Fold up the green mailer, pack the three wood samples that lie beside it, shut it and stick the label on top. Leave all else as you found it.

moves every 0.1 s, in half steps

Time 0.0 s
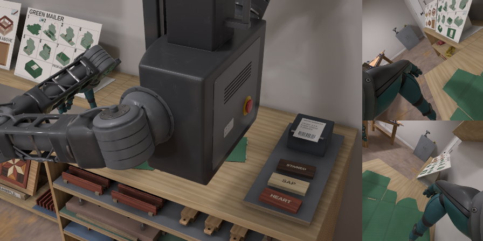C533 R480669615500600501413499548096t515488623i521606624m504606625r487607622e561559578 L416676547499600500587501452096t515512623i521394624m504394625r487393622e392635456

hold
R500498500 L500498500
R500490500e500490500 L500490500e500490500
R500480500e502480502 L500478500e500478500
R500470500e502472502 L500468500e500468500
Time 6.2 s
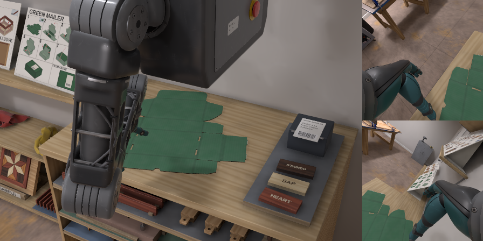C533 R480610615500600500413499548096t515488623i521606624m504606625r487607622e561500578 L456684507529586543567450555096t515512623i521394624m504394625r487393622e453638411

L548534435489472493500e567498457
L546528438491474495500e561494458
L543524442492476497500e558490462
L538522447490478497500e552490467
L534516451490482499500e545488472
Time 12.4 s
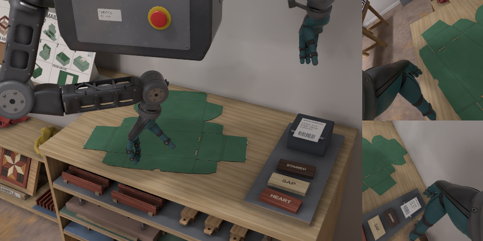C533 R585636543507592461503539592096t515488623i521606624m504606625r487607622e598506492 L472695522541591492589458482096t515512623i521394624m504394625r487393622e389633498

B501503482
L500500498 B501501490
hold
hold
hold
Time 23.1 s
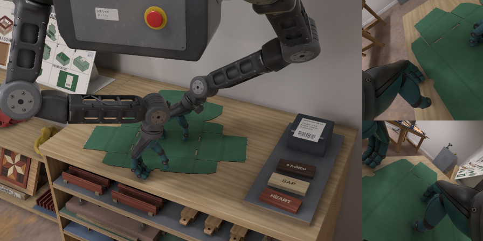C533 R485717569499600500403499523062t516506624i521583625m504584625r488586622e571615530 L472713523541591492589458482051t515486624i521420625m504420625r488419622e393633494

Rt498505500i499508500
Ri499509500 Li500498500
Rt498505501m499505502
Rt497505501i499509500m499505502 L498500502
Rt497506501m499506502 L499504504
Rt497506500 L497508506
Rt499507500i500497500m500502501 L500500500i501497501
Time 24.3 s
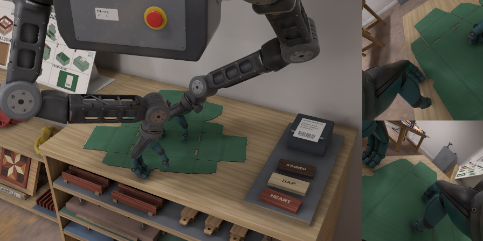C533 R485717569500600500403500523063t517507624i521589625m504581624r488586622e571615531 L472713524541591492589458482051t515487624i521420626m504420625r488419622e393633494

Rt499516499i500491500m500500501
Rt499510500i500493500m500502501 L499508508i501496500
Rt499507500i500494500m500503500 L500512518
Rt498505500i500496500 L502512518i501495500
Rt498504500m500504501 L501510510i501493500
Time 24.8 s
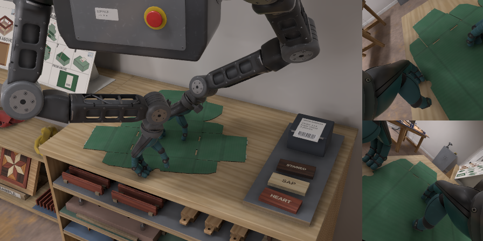C533 R485717570500600500403500523061t517508624i521587625m504582624r488586622e571615531 L472713526541591492589458482049t515487624i520424625m504421625r488419622e394633495

Rt498503500i500497500 L501502504i502491500
Rt498503500i500498500m500503501 L501492504i502490501
L499482506i502491501m500498501
Rt498502501 L499472508i502494500m500499500
L502466512m499500500
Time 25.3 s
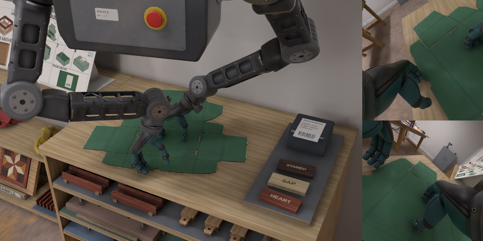C533 R485717570500600500403500524061t517508624i521587625m504582624r488586622e571615531 L472710527541591492589458482055t515487624i522415626m504419626r488419622e394633495

Ri500499501 L502466512i500502500m500501500
L502468516i499505500e497502510
Rt498501500 L503470520
L503474522i499503500
L505480520
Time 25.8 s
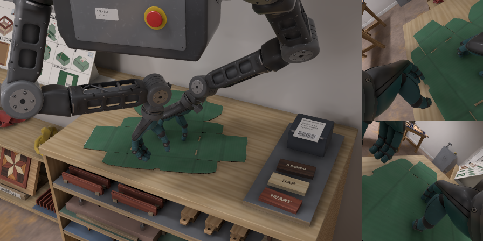C533 R485717570500600500403500523062t517508624i522586626m504582625r488586622e571615531 L473701532541591491589458481052t515487624i521419625m504420626r488419622e393634497

L504488514
R509526491 L501496504
hold
hold
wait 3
L499500496
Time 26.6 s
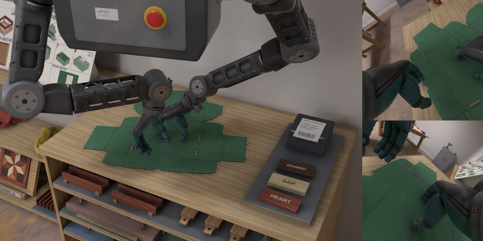C533 R485717570500600500403500523062t517508624i522587626m504582625r488586622e571615531 L473700534541591492589458482052t515487624i521420625m504420626r488419622e394634497

hold
hold
hold
L495506480
L493514461
L492522451
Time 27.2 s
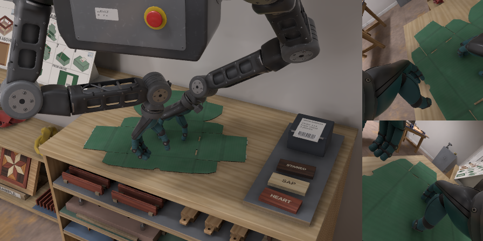C533 R485717570500600500403500523062t517508624i521587626m504583625r488586622e571615531 L473701530541591491589458481052t515487624i521420625m504420626r488419622e393633495

L494530454e490492487
L496536468e496498497
L496540486
L498538496
L500532498
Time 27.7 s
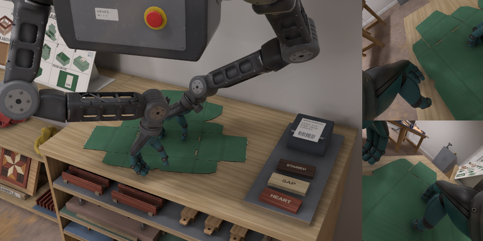C533 R485717570500600500403500523062t517508624i522587626m504583625r488586622e571615531 L472711523541591492589458481052t515487624i521420625m504420626r488419622e392632494

L500518498
L500506498
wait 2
L500504498
L500508498
L500500498
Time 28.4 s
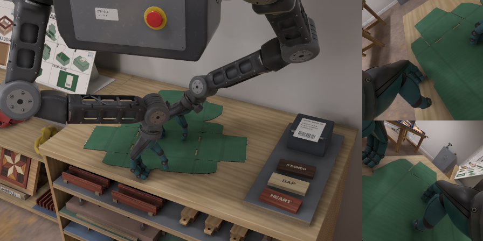C533 R485717570500600500403500523062t517508624i522586626m504583625r488586622e571615531 L471713523541591492589458481051t515487624i521421625m504420626r488419622e393633494

L502498498
Li500498500
Li500499500
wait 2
L500502500
L502506502
L502508504
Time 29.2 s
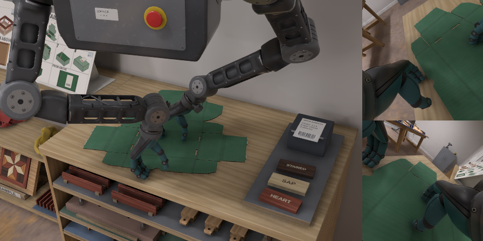C533 R485717570500600500403500523062t517508624i522586626m504583625r488586622e571615531 L472713524541591492589458482051t515487624i520421625m504420626r488419622e393633494

L500500498
Li501497501
L499500496
hold
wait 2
L503508510
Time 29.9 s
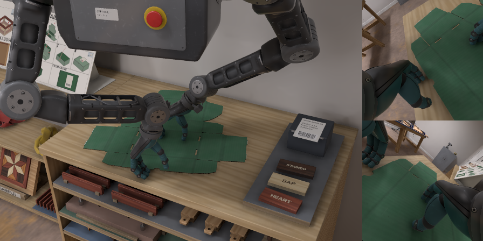C533 R485717570500600500403500523062t517508624i522586626m504583625r488586622e571615531 L472713523541591492589458481051t515487624i521420626m504420626r488419622e393633494

L505512520498500498500i500498500
L504512518
Li501494500
L502502504i502492500m500497500
L502492504i502491501
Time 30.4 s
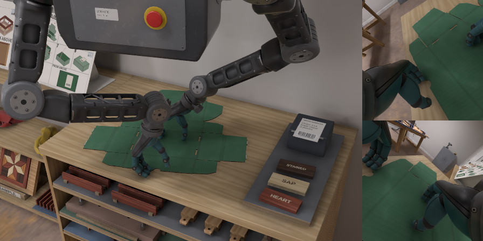C533 R485717570500600500403500524062t517508624i521586626m504583625r488586622e571615531 L473713526541591491589458482051t515487624i520422625m504420625r488419622e394633495

L501480504i502492501m500497500
L499472508i502494500m500500501
L500468512i501499500m500501500
L501468510i499503500
L502470514i499505500
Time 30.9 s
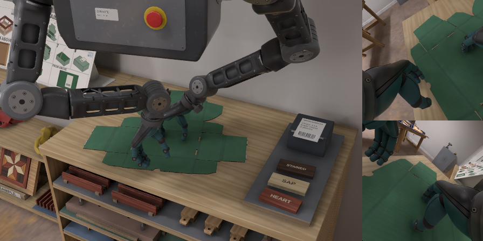C533 R485717570500600500403500523062t517508624i521586626m504583625r488586622e571615531 L473705529542590491589457482053t515487624i522417626m504420625r488419622e393633495

L504472518e502504512
L505474522
L503480520
L502488512
hold
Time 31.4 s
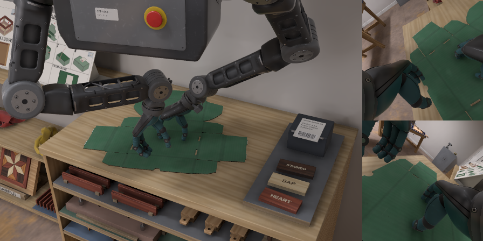C533 R485717570500600500403500523062t517508624i522586626m504583625r488586622e571615530 L474700533542590491589457482052t515487624i521420625m504420625r488419622e394634497

hold
hold
L497506480
L493512463
L492522451502500502500
L492530453
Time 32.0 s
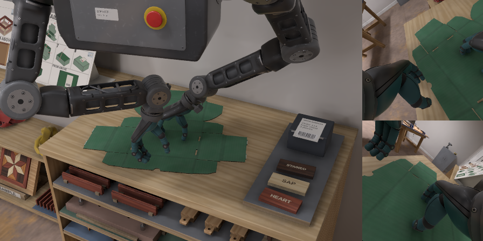C533 R485717570500600500403500523062t517508624i522586626m504583625r488586622e571615531 L472703527541591491589458482052t515487624i521420625m504420625r488419622e393632494

L494536469e495496495
L496540486e501502506
L498538498
L500532498
L500518498
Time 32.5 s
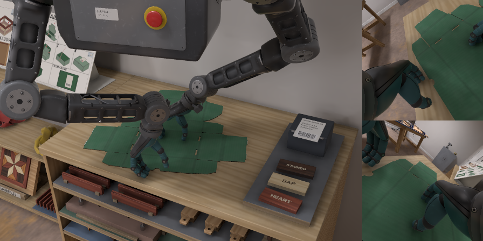C533 R485717570500600500403500523062t517508624i522586626m504583625r488586622e571615530 L472712523541591492589458481052t515487624i521420625m504420625r488419622e393633494

hold
hold
L500504498
L500508498
L500500498
L502498498i499497500
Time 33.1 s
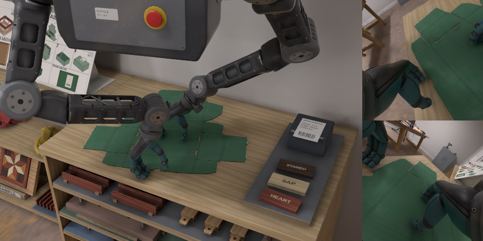C533 R485717570499600500403500524062t517508624i522586626m504583625r488586622e571615530 L472713523541591492589458481051t515487624i521421625m504420625r488419622e393633494

hold
Li500499500
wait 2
L500502500
L500506502
L501510504i500499501
L500500498
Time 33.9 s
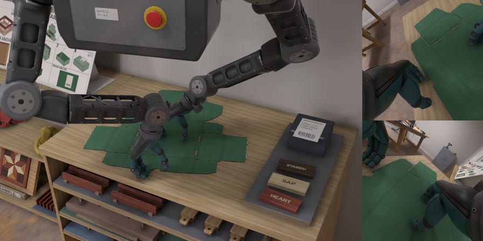C533 R485717570499600500403500524062t517508624i522586626m504583625r488586622e571615530 L471713524541591492589458482050t515487624i520423625m504420625r488419622e394633494

L501498496
Li501497500
Li501497500
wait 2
L502508512i500497500
L505512524
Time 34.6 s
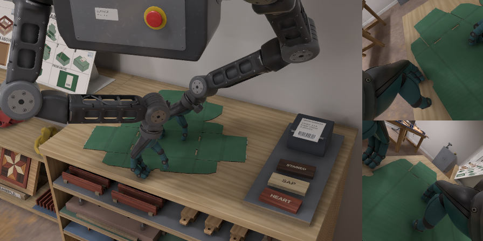C533 R485717570500600500403500524062t517508624i521586626m504583625r488586622e571615531 L472713525541591492589458482050t515487624i521423625m504420625r488419622e394633494

L505512522
L503508510498500498500i501493501
L501502506i502492501m500498501
L503492506i502491501
L501482508i503491500
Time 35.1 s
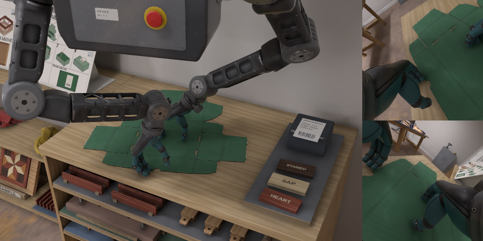C533 R485717570500600500403500524062t517508624i521587626m504583625r488586622e571615531 L473712527541591491589458483052t515487624i520419626m504419626r488419622e395633495

L499474510i503493500
L500468514
L502468512i500503500e495500507
L502470514i499505500e497502510
L502472518
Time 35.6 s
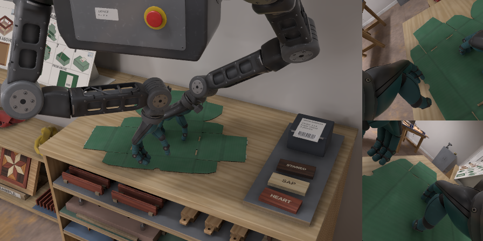C533 R485717570499600500403500523062t517508624i522587626m504583625r488586622e571615531 L473704531542591491589457482053t515487624i522418626m504419626r488419622e394633496

L505476520i499502500
L505480520
L502488512
hold
hold
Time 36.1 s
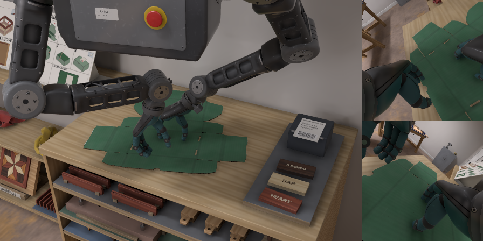C533 R485717570500600500403500524062t517508624i522587626m504583625r488586622e571615531 L474700534542590491589457482052t515487624i521419626m504419626r488419622e394634497

L497506478
L495512460
L491520449502500500500
L492526451
L494534467e494496497
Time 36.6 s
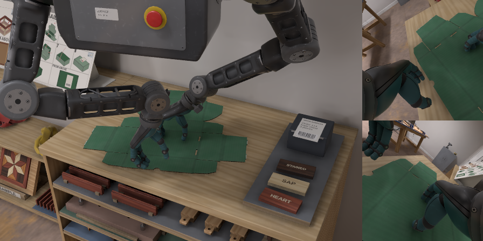C533 R485717570500600500403500523062t517508624i521587626m504583625r488586622e571615531 L472705524542591492589457482052t515487624i521419626m504419626r488419622e392632492

L498540486
L498538498
L498532496
L500520498
hold
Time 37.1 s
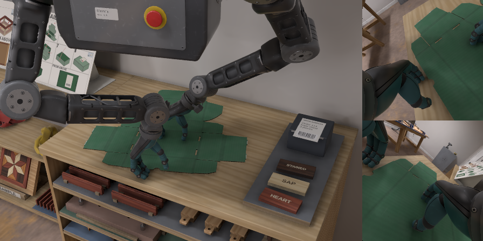C533 R485717570499600500403500524062t517508624i522586626m504583625r488586622e571615530 L472713523541591492589458482052t515487624i521420625m504419626r488419622e393632493

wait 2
L502502502
L503500506
L503500508
L501500508
L501500508
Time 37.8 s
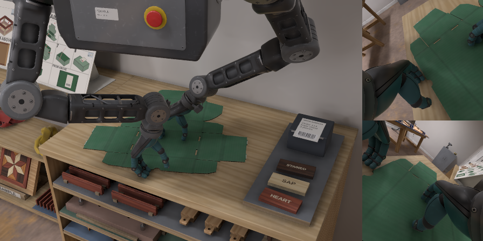C533 R485717570499600500403500523062t517508624i522587626m504583625r488586622e571615531 L472713525542591492589458482052t515487624i521420625m504419626r488419622e394633494

L501500508
L503500508
L501500508i501499500
L501502510
L500500498i502499500
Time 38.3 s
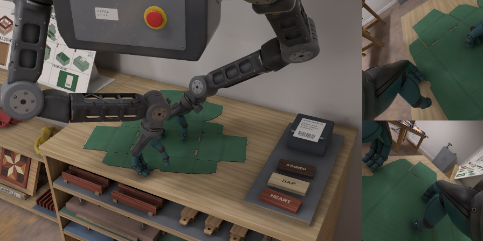C533 R485717570500600500403500524062t517508624i521586626m504583625r488586622e571615531 L472713527542591491589458482052t515487624i520420625m504419626r488419622e394633495

hold
hold
hold
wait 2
L500502512500502500500
L501502522
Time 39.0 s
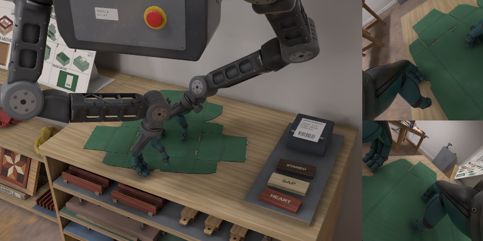C533 R485717570500600500403500524062t517508624i521586626m504583625r488586622e571615531 L472713527541591491589458482052t515487624i519421625m504419626r488419622e394633495

L503502522
L502500518502502500500
L502494516i504497501
L502484516
L502474516i505498501
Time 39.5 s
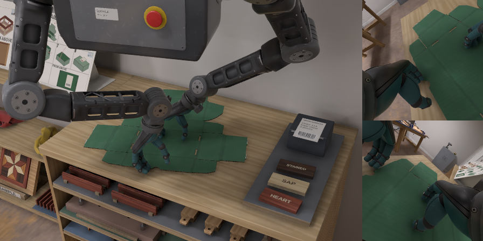C533 R485717570500600500403500524062t516508624i521587626m504583625r488586622e571615531 L473711528541591490589458482053t515487624i518418626m504419626r488419622e395633495

L502468514
L503466520i506500500
L503464524i506501500
L506464530e500504514
L505470520i500501500
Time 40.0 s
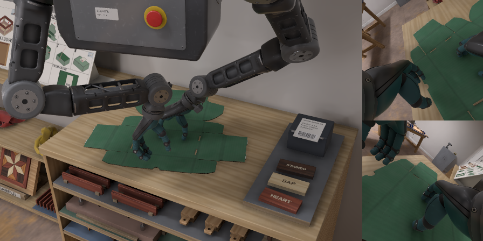C533 R485717570500600500403500524062t517508624i521587626m504583625r488586622e571615530 L473702533541591491589458481053t515487624i524419626m504419626r488419622e394633496

L504476518i497501500
L504480518
L501488510
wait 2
L500502498
L499502494
